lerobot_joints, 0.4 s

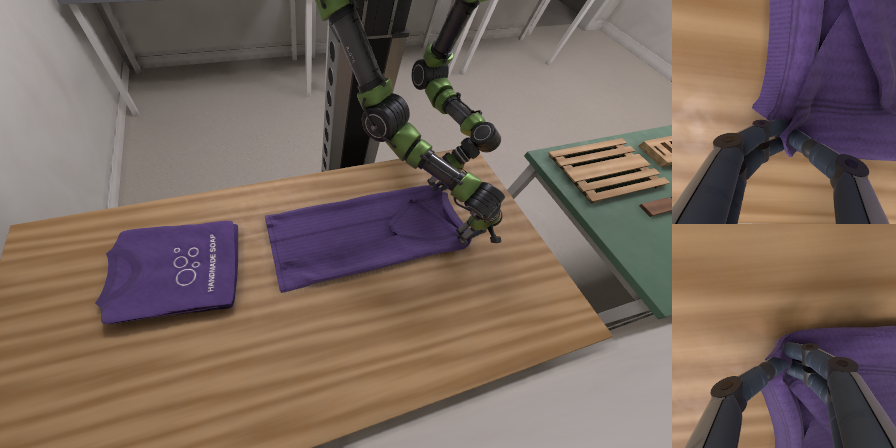R joints -34 33 51 34 -65 114, 560 160 821, 0 -4 -100, 0 -100 4, 0, tips 0 -3 143, 12 8 146, -12 9 146. L joints 5 -19 114 43 -97 91, 340 164 820, 0 -4 -100, 0 -100 4, 0, tips 0 12 144, 12 -5 145, -12 -4 146. Torso joints 669. Base. Camera 892 -460 1663, -49 22 -84, 29 95 8
{"right_j1.pos": -33.6, "right_j2.pos": 33.3, "right_j3.pos": 51.2, "right_j4.pos": 33.9, "right_j5.pos": -65.4, "right_j6.pos": 114.4, "right_grip.pos": 0, "right_thumb_x.pos": 0.0, "right_thumb_y.pos": -3.4, "right_thumb_z.pos": 143.4, "right_index_x.pos": 11.5, "right_index_y.pos": 8.2, "right_index_z.pos": 145.8, "right_middle_x.pos": -11.5, "right_middle_y.pos": 8.8, "right_middle_z.pos": 145.8, "left_j1.pos": 4.8, "left_j2.pos": -18.7, "left_j3.pos": 114.5, "left_j4.pos": 42.5, "left_j5.pos": -97.4, "left_j6.pos": 90.6, "left_grip.pos": 0, "left_thumb_x.pos": 0.0, "left_thumb_y.pos": 12.5, "left_thumb_z.pos": 143.7, "left_index_x.pos": 11.5, "left_index_y.pos": -4.6, "left_index_z.pos": 145.0, "left_middle_x.pos": -11.5, "left_middle_y.pos": -4.4, "left_middle_z.pos": 146.5, "t1.pos": 669.1, "forward.pos": 0.0, "left.pos": 0.0, "turn_left.pos": 0.0}

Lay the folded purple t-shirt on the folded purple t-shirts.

{"right_j1.pos": -30.9, "right_j2.pos": 29.2, "right_j3.pos": 60.9, "right_j4.pos": 38.6, "right_j5.pos": -69.5, "right_j6.pos": 113.6, "right_grip.pos": 0, "right_thumb_x.pos": 0.0, "right_thumb_y.pos": 22.6, "right_thumb_z.pos": 124.9, "right_index_x.pos": 11.5, "right_index_y.pos": -15.9, "right_index_z.pos": 132.6, "right_middle_x.pos": -11.5, "right_middle_y.pos": -15.0, "right_middle_z.pos": 133.5, "left_j1.pos": -1.9, "left_j2.pos": -18.9, "left_j3.pos": 119.8, "left_j4.pos": 37.5, "left_j5.pos": -97.3, "left_j6.pos": 98.3, "left_grip.pos": 0, "left_thumb_x.pos": 0.0, "left_thumb_y.pos": -15.4, "left_thumb_z.pos": 127.7, "left_index_x.pos": 11.5, "left_index_y.pos": 16.9, "left_index_z.pos": 132.6, "left_middle_x.pos": -11.5, "left_middle_y.pos": 20.7, "left_middle_z.pos": 131.9, "t1.pos": 669.3, "forward.pos": 0.1, "left.pos": 0.1, "turn_left.pos": 0.0}
